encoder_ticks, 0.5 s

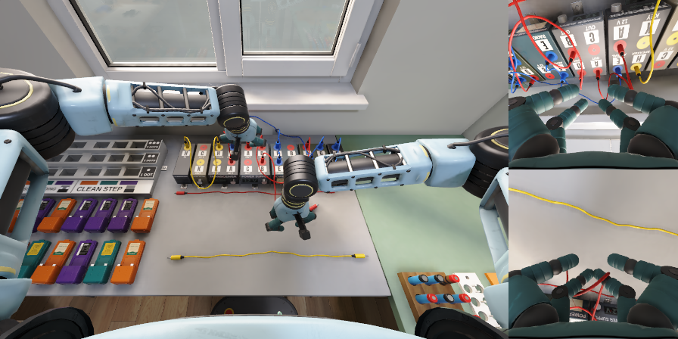R joints 86 37 -110 120 78 -74 -18, 345 -94 91, -4 -1 -100, -24 97 0, 32, tips 19 -24 109, 19 24 109, -19 7 130, -19 -7 130. L joints 101 21 -110 92 72 -60 -21, 577 27 197, 47 -9 -88, 17 98 -1, 32, tips 19 24 109, 19 -24 109, -19 -16 131, -19 16 131. Torso joints 725. Base. Head 0 53. Camera 128 0 636, 60 0 -80, 0 -100 0
3031,2464,800,3418,2936,1212,1845,32,19,-24,109,19,24,109,-19,7,130,-19,-7,130,3194,2284,794,3092,2868,1367,1812,32,19,24,109,19,-24,109,-19,-16,131,-19,16,131,725,0,0,2048,2048,2651

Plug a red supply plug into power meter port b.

2982,2362,798,3341,2916,1224,1877,32,19,-24,109,19,24,109,-19,4,129,-19,-4,129,3194,2284,794,3093,2868,1368,1812,32,19,24,109,19,-24,109,-19,-15,131,-19,16,130,725,0,0,2048,2049,2651
